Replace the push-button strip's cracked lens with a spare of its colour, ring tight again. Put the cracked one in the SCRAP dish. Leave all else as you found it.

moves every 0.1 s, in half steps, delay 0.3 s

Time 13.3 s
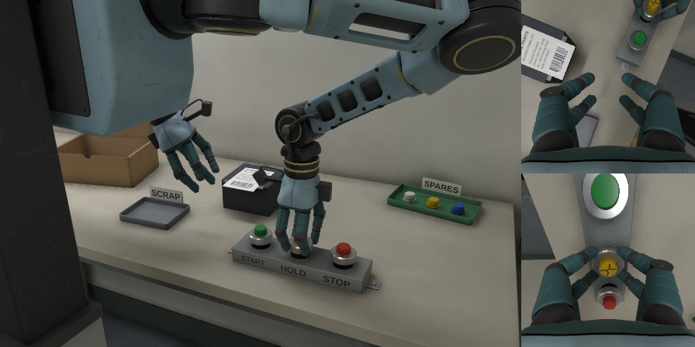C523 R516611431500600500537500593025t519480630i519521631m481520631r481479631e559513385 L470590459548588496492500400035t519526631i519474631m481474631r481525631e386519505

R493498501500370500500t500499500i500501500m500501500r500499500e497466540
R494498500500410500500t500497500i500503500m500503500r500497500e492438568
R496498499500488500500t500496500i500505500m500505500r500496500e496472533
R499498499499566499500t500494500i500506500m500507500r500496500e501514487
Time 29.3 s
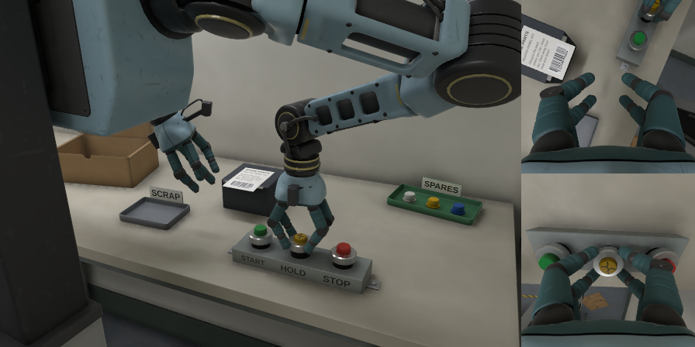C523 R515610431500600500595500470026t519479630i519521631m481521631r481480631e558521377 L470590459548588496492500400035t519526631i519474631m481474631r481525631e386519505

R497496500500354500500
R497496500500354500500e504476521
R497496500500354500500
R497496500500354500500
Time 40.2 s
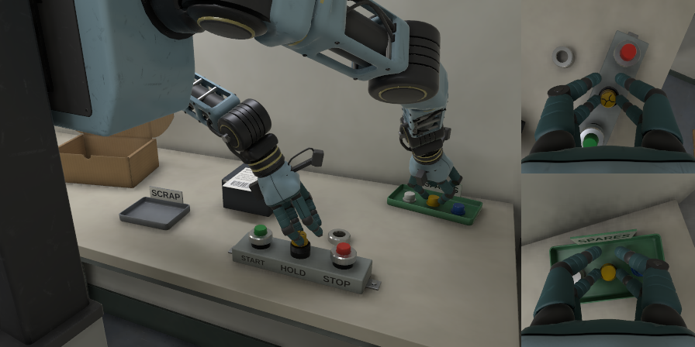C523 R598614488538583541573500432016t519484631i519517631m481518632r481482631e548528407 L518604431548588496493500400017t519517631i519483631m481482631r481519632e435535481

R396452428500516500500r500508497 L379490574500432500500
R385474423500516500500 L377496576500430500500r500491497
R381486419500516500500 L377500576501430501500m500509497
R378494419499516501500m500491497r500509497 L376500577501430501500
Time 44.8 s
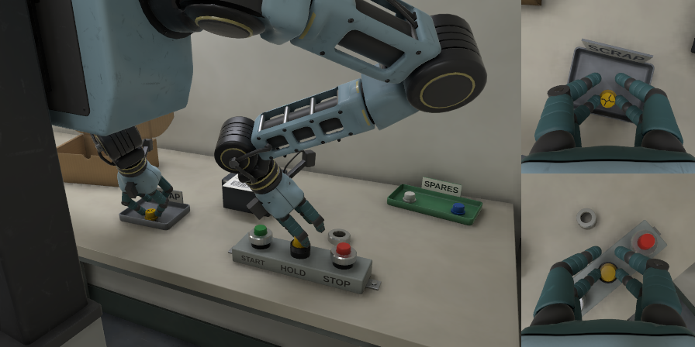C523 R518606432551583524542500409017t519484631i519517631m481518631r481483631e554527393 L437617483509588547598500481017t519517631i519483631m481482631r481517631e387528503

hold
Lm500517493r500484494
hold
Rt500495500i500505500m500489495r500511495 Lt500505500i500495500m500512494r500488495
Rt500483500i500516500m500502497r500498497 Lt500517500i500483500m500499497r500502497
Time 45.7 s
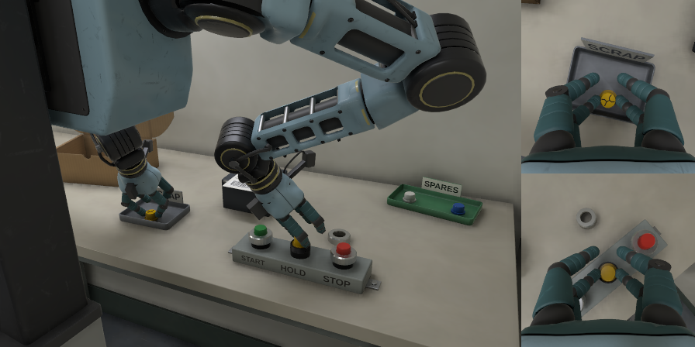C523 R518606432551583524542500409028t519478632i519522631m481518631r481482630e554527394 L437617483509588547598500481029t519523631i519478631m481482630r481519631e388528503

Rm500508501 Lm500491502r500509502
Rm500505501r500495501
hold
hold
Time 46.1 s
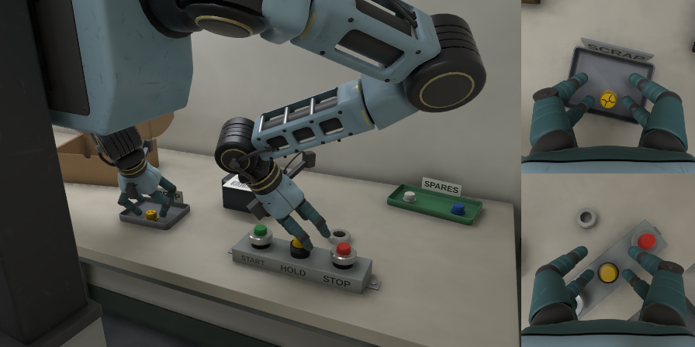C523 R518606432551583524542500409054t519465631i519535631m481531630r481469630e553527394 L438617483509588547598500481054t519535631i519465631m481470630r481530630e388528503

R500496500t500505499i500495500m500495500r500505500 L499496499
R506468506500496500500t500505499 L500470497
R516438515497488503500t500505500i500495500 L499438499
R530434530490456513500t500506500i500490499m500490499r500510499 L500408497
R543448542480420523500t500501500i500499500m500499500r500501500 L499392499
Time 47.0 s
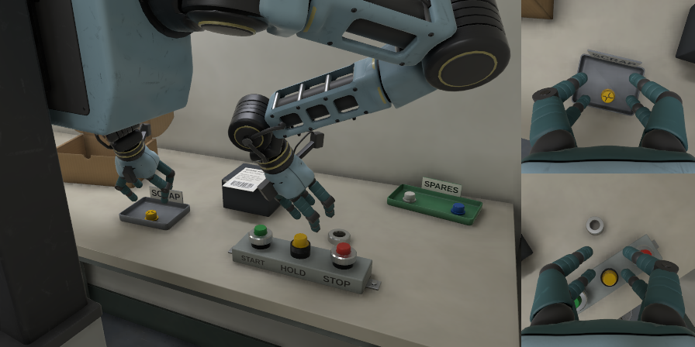C523 R522598436542586527557498418038t519472631i519527631m481527630r481473630e558517387 L437606483509588547598500481055t519536631i519465631m481465631r481535631e385522504

R551528565458362512500e500480562
R544540561456364504500
R536552552460378497500
R528558542467400493500
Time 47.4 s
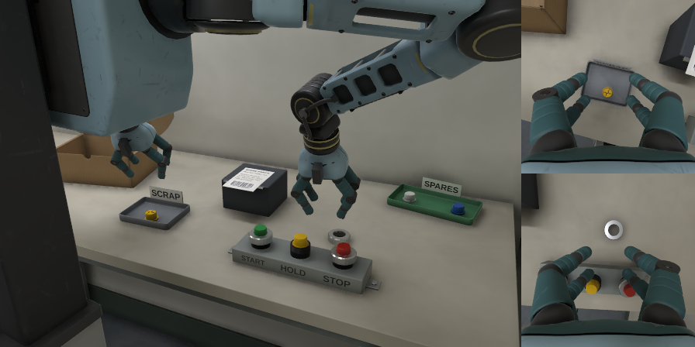C523 R530599443510597524596497473043t519471631i519530631m481530631r481470631e560508375 L438593482509588547598500481055t519536631i519465631m481465631r481535631e381516506

R519546530480432494500
R510528516490462496500
hold
hold
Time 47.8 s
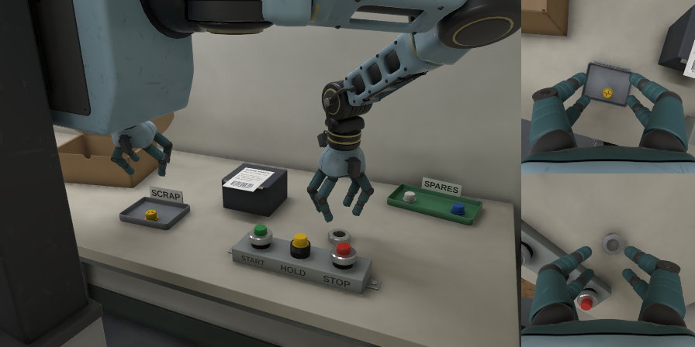C523 R536606452498600504592500538043t519471631i519530631m481530631r481470631e559507390 L438592483509588547598500481055t519536631i519465631m481465631r481535631e381516506

hold
L499500499
R499502499
R497518497
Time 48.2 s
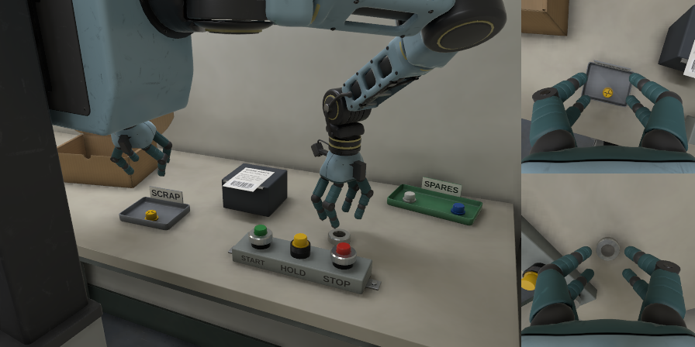C523 R538610454500600500585501553043t519471631i519530631m481530631r481470631e558509396 L438592483509588547598500481055t519536631i519465631m481465631r481535631e381516506

R497536497
R497550497
R499554499
R499546499
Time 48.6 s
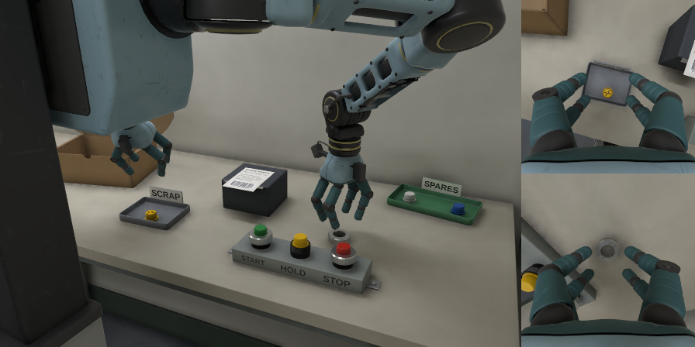C523 R538611454500600500585500553043t519471631i519530631m481530631r481470631e557509396 L438592483509588547598500481055t519536631i519465631m481465631r481535631e381516506

R499536499
R499522499
hold
hold
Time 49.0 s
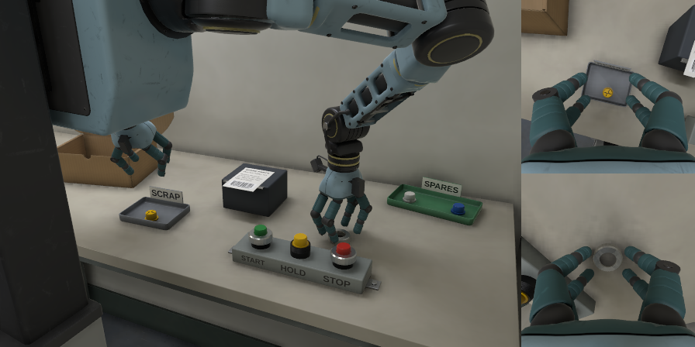C523 R538619454500600500585501553043t519471631i519530631m481530631r481470631e556514399 L438592483509588547598500481055t519536631i519465631m481465631r481535631e381516506

Rt500504500i500496500m500496500r500505500
Rt500511500i500488500m500488500r500512500
Rt500511500r500512500
Rt500511500i500488500m500488500r500512500
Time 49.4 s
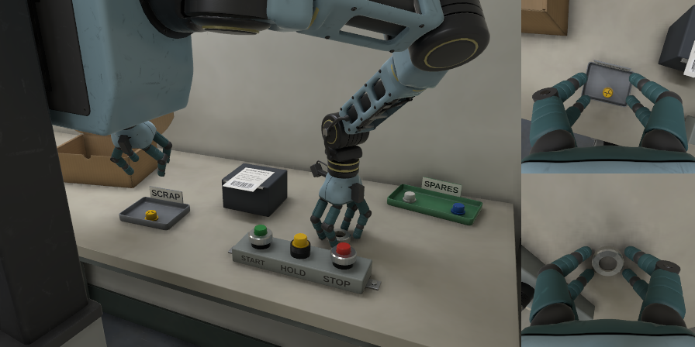C523 R538621454500600500585500553043t519471631i519530631m481530631r481470631e555515399 L438592483509588547598500481055t519536631i519465631m481465631r481535631e381516506

Rt500501500i500497499m500497499r500504499
Rt500505498i500489496m500489496r500511496
Rt499510495i500481492m500481492r500518492
Rt499512495i500480492m500481492r500519492
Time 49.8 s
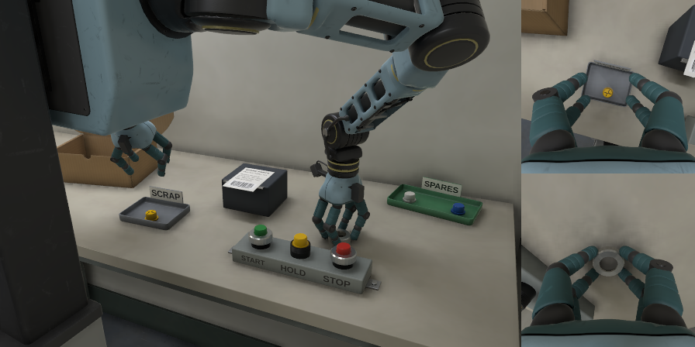C523 R538621454500600500585500553028t519479632i519523632m481523632r481479632e555515399 L438592483509588547598500481055t519536631i519465631m481465631r481535631e381516506

Ri500482493m500482493
hold
Rt500510497
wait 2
R499462499500496500500
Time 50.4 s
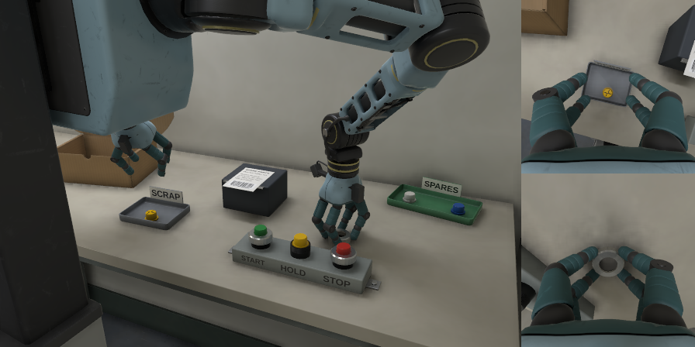C523 R538621454500600500585500553025t519479630i519521631m481521631r481479631e555515399 L438592483509588547598500481055t519536631i519465631m481465631r481535631e381516506

R497424497500486500500
R494392494500450500500
R489380489500410500500e518434465
R472388472499378499500
R455402452499362499500e515458445
R435430430499354499500e512472445
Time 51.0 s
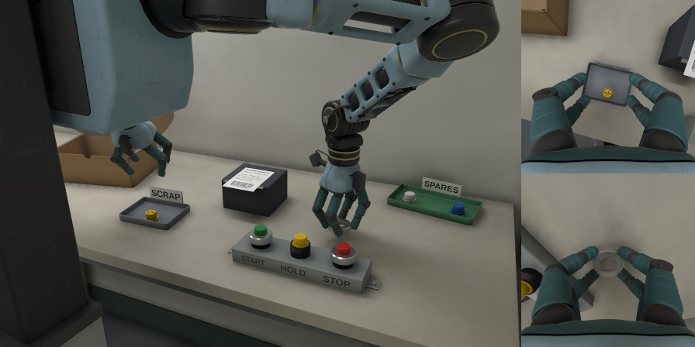C523 R537613454500600500581500559025t519479630i519521631m481521631r481479631e557511396 L438592483509588547598500481055t519536631i519465631m481465631r481535631e381516506

R422458417499352499500
R415484410499352499500
R412506410497356500500
R426532424497378500500
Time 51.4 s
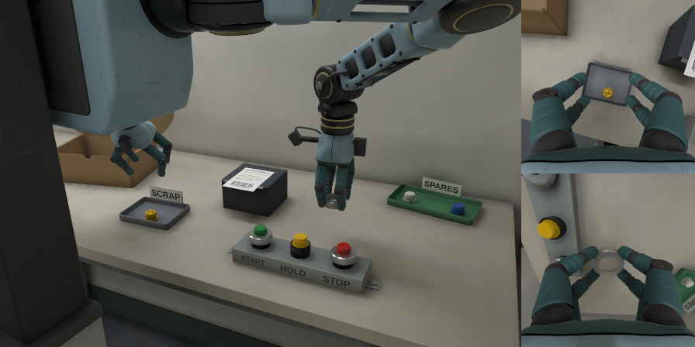C523 R533599450500600500536500593025t519479630i519521631m481521631r481479631e560503388 L438592483509588547598500481055t519536631i519465631m481465631r481535631e381516506

R443552441499408501500
R464548465499444501500
R480532480
hold
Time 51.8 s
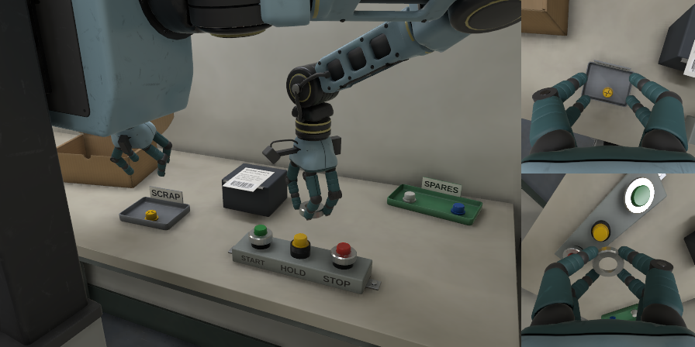C523 R520597435501600500454500589025t519479630i519521631m481521631r481479631e560503384 L438592483509588547598500481055t519536631i519465631m481465631r481535631e381516506

hold
hold
hold
hold
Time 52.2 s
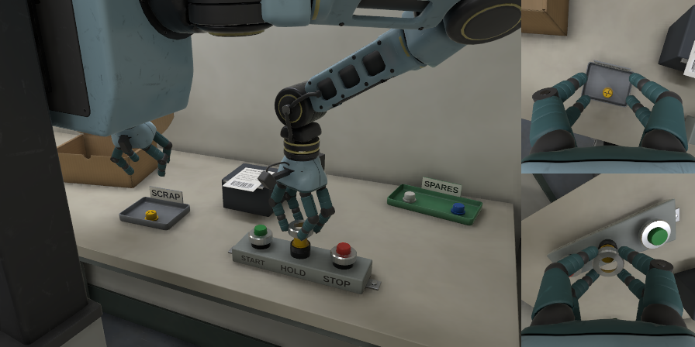C523 R515603431500600500434500575025t519479630i519521631m481521631r481479631e560505386 L438592483509588547598500481055t519536631i519465631m481465631r481535631e381516506

R500504500
R500508500
R500512500
R500514500
R499516499
R499516499
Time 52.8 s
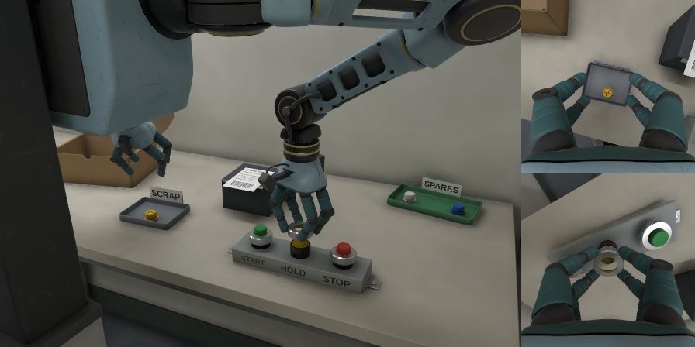C523 R515604431500600500434500575025t519479630i519521631m481521631r481479631e560506386 L438592483509588547598500481055t519536631i519465631m481465631r481535631e381516506

R500516497
R500516497
R500516497
R499514499
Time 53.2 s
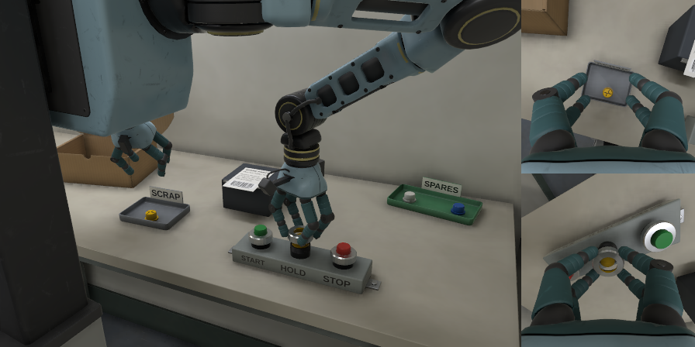C523 R516606431500600500434500575025t519479630i519521631m481521631r481479631e560507387 L438592483509588547598500481055t519536631i519465631m481465631r481535631e381516506

R499514499
R499512499
R499510499
hold
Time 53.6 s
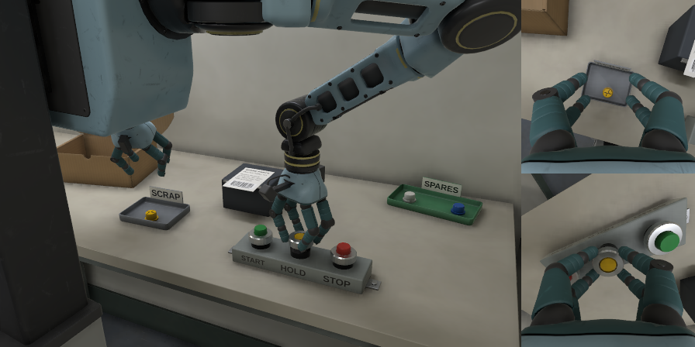C523 R516609431500600500434500575025t519479630i519521631m481521631r481479631e559508388 L438592483509588547598500481055t519536631i519465631m481465631r481535631e381516506

hold
hold
R499502499500546500500t499513496i501479492m501480493r501522491
R499500499500592500500t499513495i501478491m501479492r501522490
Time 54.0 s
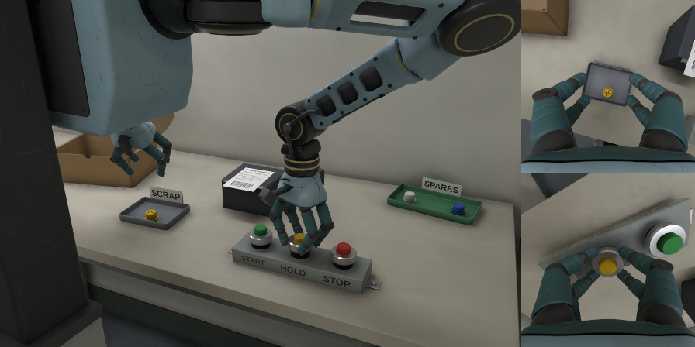C523 R516610431500600500434500575026t519479630i519521631m481520630r481480631e559509389 L438592483509588547598500481055t519536631i519465631m481465631r481535631e381516506

R499500499500632500500i501478491m501479492r501522490e498534470
R499500499500648500500i501478491m501479492r501522490
R499500499500656500500i501478491m501479492
R499500499501656499500i501478491m501479492r501522491
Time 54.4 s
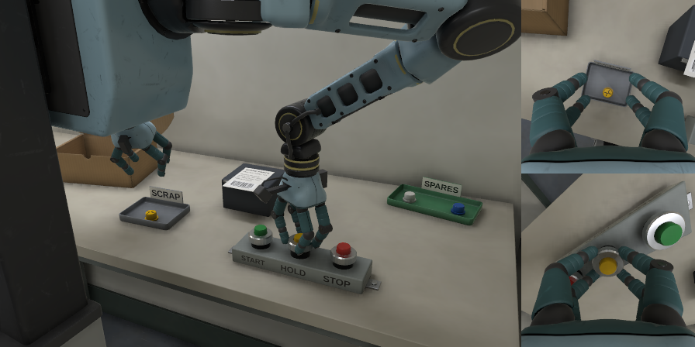C523 R516610431500600500455500589025t519479630i519521631m481520630r481480631e559510388 L438592483509588547598500481055t519536631i519465631m481465631r481535631e381516506

R499500499501658499500
R499500499500656500500
R499500499501658501500
R499500499501656501500
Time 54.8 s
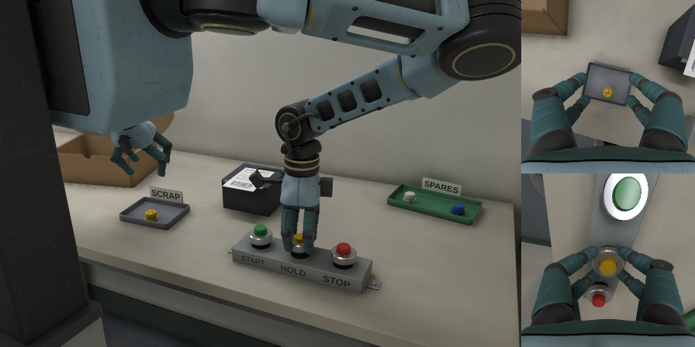C523 R516610431500600499523501597025t519479630i519521630m481520630r481480631e559515383 L438592483509588547598500481055t519536631i519465631m481465631r481535631e381516506

R496500499501658499500
R497502500500658500500
R497502500500658500500e494518492
R497500500500656500500
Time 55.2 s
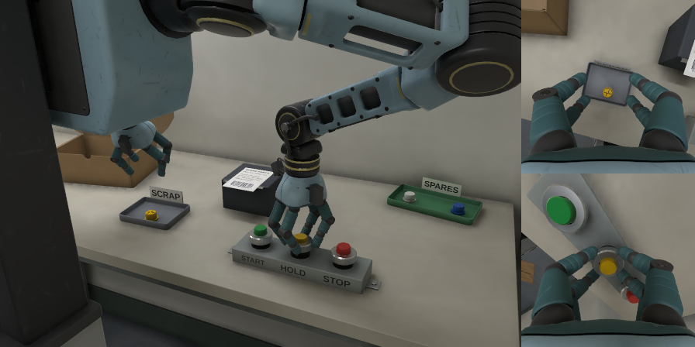C523 R516610431500600500592501539025t519479630i519521630m481520630r481480631e558519379 L438592483509588547598500481055t519536631i519465631m481465631r481535631e381516506

R497500500500656500500
R497500500500656500500t499513496i501478491m501479492r501522491
R497500500501656501500
R499500501501658499500
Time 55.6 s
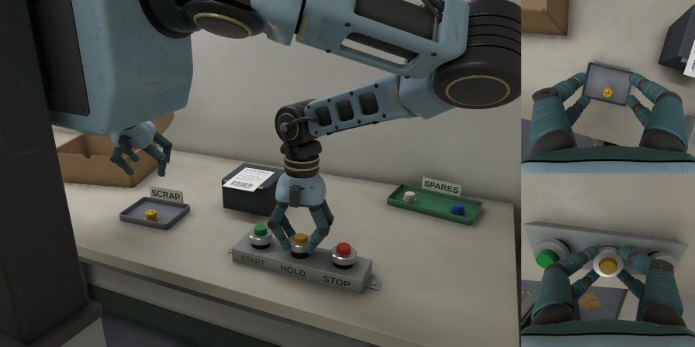C523 R515610431500600500591500459025t519480630i519521630m481520630r481480631e558522377 L438592483509588547598500481055t519536631i519465631m481465631r481535631e381516506

R499500501501658499500i501478491m501479492r501522491e494516492
R499502501500658500500i501478491m501479492r501522491
R499500501500656500500i501478491m501479492r501522491
R499500501501656501500i501478491m501479492r501522491
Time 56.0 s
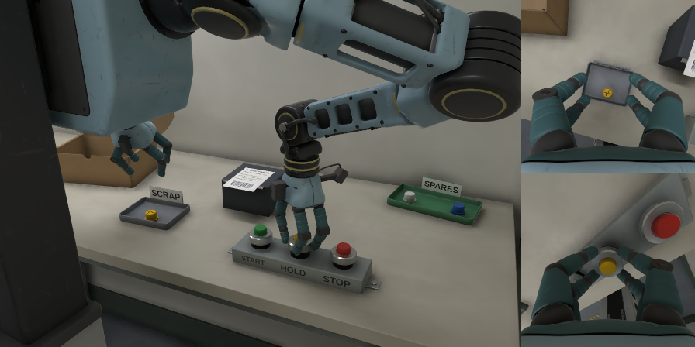C523 R515610431500600500531500405025t519479630i519521630m481520630r481480631e557525374 L438592483509588547598500481055t519536631i519465631m481465631r481535631e381516506

R499500501500656500500i501477491m501479492r501522491
R500500500500658500500i501477491m501479492r501522491e493514490
R500502500500658500500i501477491m501479492r501522491
R500502500501658499500i501477491m501479492r501522491
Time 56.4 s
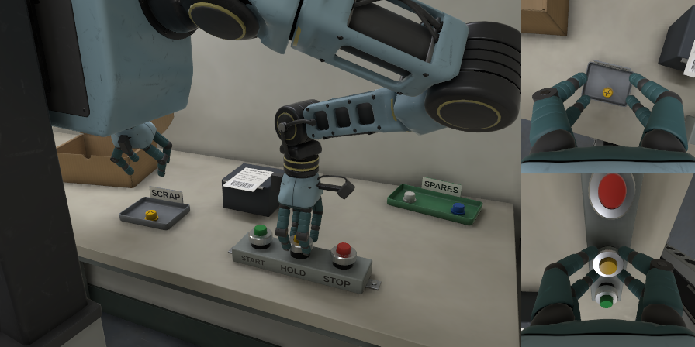C523 R515611431500600500451500413025t519479630i519521630m481520630r481480631e556527373 L438592483509588547598500481055t519536631i519465631m481465631r481535631e381516506

R500500500501656499500i501477491m501479492r501522491
R500500500500656500500t499510497i501483493m501484494r501517493
R500500500501656501500t500503499i500494498m500495498r500506498e491514489
R500500500501642501500t500499500i500501500m500501500r500499500
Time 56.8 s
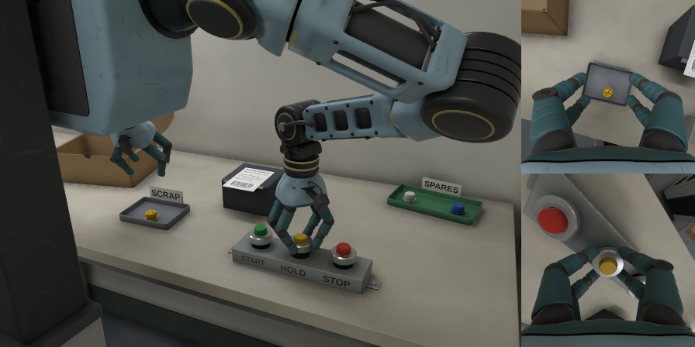C523 R515611431500600500403500477025t519479630i519521631m481520630r481480631e554529371 L438592483509588547598500481055t519536631i519465631m481465631r481535631e381516506

R500500500500566500500t500497500i500503500m500503500r500497500
R500500500500476500500t500495500i500505500m500505500r500496500
R499500499500400500500t499494500i500506500m500506500r500493500
R499498499501362499500t499494500i500505500
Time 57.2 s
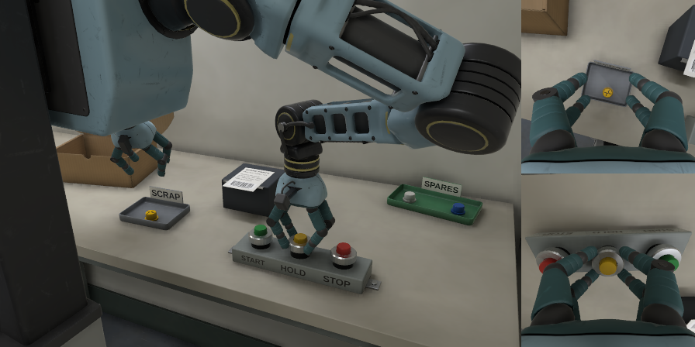C523 R515611431500600500415500553029t520478630i519523631m481522630r481478631e553532369 L438592483509588547598500481055t519536631i519465631m481465631r481535631e381516506

R497498497501348499500t499498501i500503500e510482513
R497498497501344499500i500501500
R499498499499342499500m500501501
R499498499499342499500
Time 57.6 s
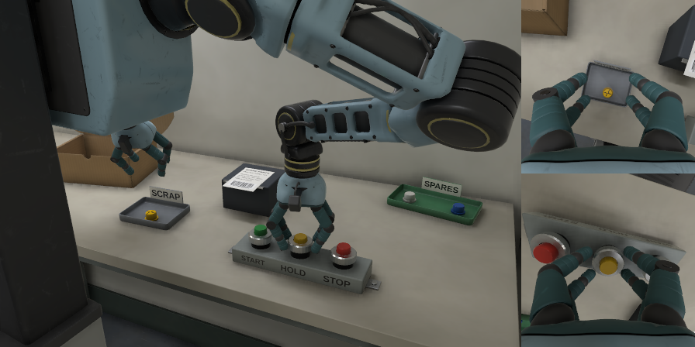C523 R516611431500600500402500522040t519472630i519528631m481527630r481473631e553531369 L438592483509588547598500481055t519536631i519465631m481465631r481535631e381516506

R499498499499342499500
R499498499500342500500e510480516
R499498499500342500500
R499498499500342500500
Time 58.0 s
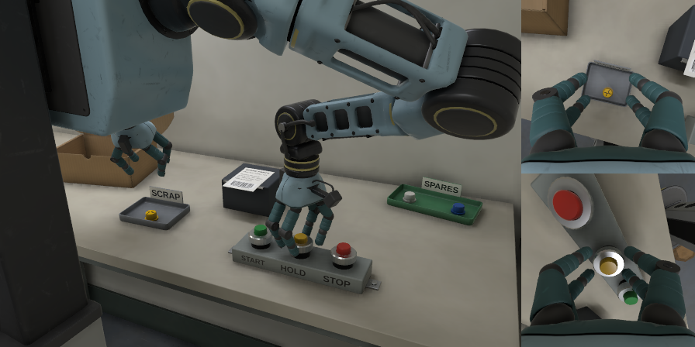C523 R515611431500600500424500435041t518472631i519529631m481529631r481471631e555529371 L438592483509588547598500481055t519536631i519465631m481465631r481535631e381516506

R499500499500342500500
R499500499500342500500
R499500499500342500500e507482516
R499498499501342499500
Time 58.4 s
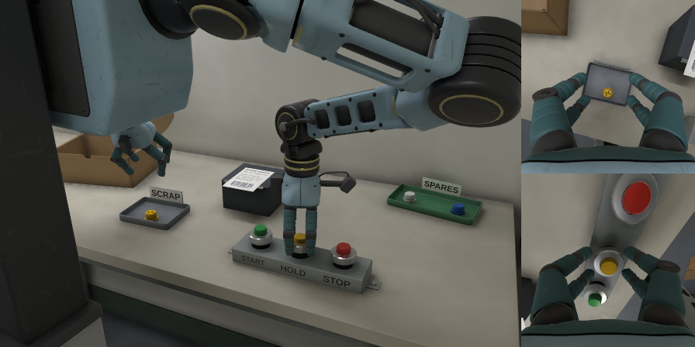C523 R515610431500600500498500400041t518472631i519529631m481529631r481471631e556526373 L438592483509588547598500481055t519536631i519465631m481465631r481535631e381516506

R499498499501342499500
R499498499500342500500
R499498499500342500500
R499500499500342500500e506478520
